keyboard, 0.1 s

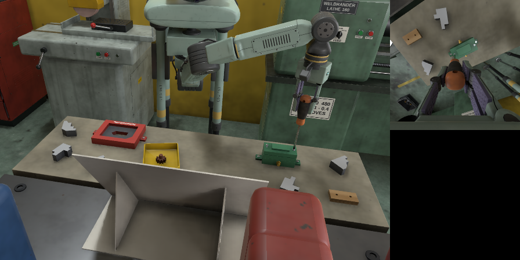R 359 469 896, 0 100 1, -80 0 60, 31. Base. Camera 1594, 2 54 84, 100 -3 0

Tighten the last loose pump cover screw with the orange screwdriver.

> a4 r4 q5 x9
